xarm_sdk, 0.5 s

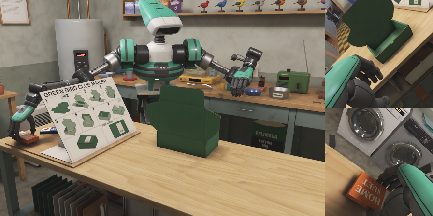R 542 -691 42, 0 1 -100, 76 -65 0, 51, tips 15 12 124, 21 78 126, 4 78 125, -13 78 122, -28 90 109. L 524 312 199, 4 -5 -100, -61 79 -6, 36, tips 15 -21 124, 21 -72 125, 4 -73 126, -12 -73 121, -28 -75 110. Base. Camera 1829 -293 522, -95 17 -28, 17 99 0
right.set_servo_cartesian([542.3, -691.1, 42.1, -179.8, -0.4, 49.7])
right.set_gripper_position(453)
right.move_thumb(15.4, 11.9, 124.4)
right.move_index(21.0, 78.0, 125.7)
right.move_middle(3.9, 78.1, 125.4)
right.move_ring(-12.5, 77.7, 121.8)
right.move_little(-27.6, 90.0, 109.0)
left.set_servo_cartesian([524.0, 311.9, 199.2, -176.3, -0.1, -142.6])
left.set_gripper_position(320)
left.move_thumb(14.7, -21.1, 124.3)
left.move_index(21.3, -72.0, 125.2)
left.move_middle(4.2, -72.6, 125.8)
left.move_ring(-12.5, -72.8, 121.1)
left.move_little(-27.7, -75.4, 109.6)
base.move(0.0, 0.0, 0.0)

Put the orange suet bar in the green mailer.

right.set_servo_cartesian([541.7, -691.8, 146.4, -179.8, -0.4, 49.7])
right.set_gripper_position(321)
right.move_thumb(15.3, 21.3, 123.6)
right.move_index(20.9, 72.8, 125.2)
right.move_middle(3.9, 75.4, 125.0)
right.move_ring(-12.4, 76.4, 121.7)
right.move_little(-27.5, 90.1, 109.0)
left.set_servo_cartesian([523.5, 312.3, 199.3, -176.2, -0.1, -142.6])
left.move_thumb(14.3, -21.5, 124.2)
left.move_middle(4.2, -72.7, 125.7)
left.move_ring(-12.4, -72.5, 121.0)
left.move_little(-27.7, -75.0, 109.6)
base.move(-0.1, 0.0, 0.0)
